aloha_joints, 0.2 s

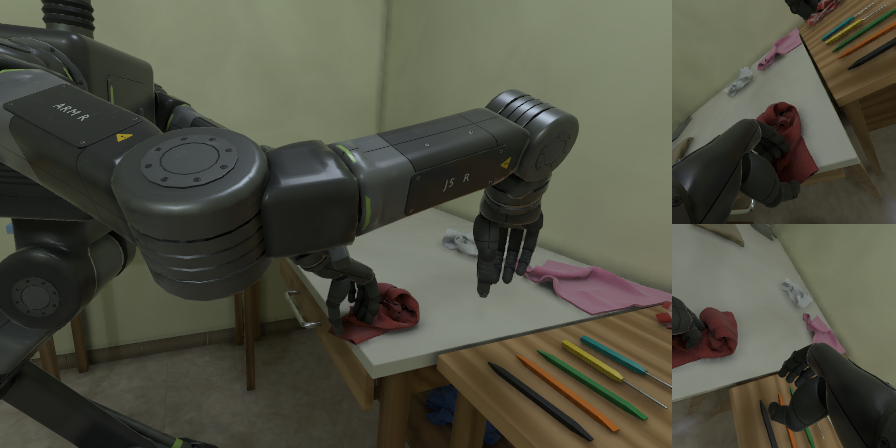R joints 72 38 -53 66 88 -74 -40, 608 -240 937, 0 0 -100, 53 85 0, 37, tips 15 21 124, 21 73 125, 4 73 125, -12 73 122, -28 75 109. L joints 68 -14 -92 74 28 -106 113, 449 -131 819, 8 4 -100, -87 -48 -9, 42, tips 15 -18 125, 21 -76 126, 4 -76 125, -12 -76 122, -28 -78 109. Torso joints 281. Base. Camera 335 -689 1139, 14 96 -26, 99 -13 4
[1.192, -0.238, -1.608, 1.293, 0.489, -1.847, 1.980, 0.44, 0.015, -0.018, 0.125, 0.021, -0.076, 0.126, 0.004, -0.076, 0.125, -0.012, -0.076, 0.122, -0.028, -0.078, 0.109, 1.251, 0.671, -0.934, 1.148, 1.540, -1.291, -0.691, 0.39, 0.015, 0.021, 0.124, 0.021, 0.073, 0.125, 0.004, 0.073, 0.125, -0.012, 0.073, 0.122, -0.028, 0.075, 0.109, 0.281, 0.000, 0.000, 0.000]

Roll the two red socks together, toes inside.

[1.188, -0.239, -1.611, 1.286, 0.486, -1.840, 1.979, 0.44, 0.015, -0.018, 0.125, 0.021, -0.076, 0.126, 0.004, -0.076, 0.126, -0.012, -0.076, 0.122, -0.028, -0.078, 0.109, 1.251, 0.671, -0.934, 1.148, 1.540, -1.291, -0.691, 0.39, 0.015, 0.021, 0.124, 0.021, 0.073, 0.125, 0.004, 0.072, 0.125, -0.012, 0.072, 0.121, -0.027, 0.076, 0.109, 0.281, 0.000, 0.000, 0.000]
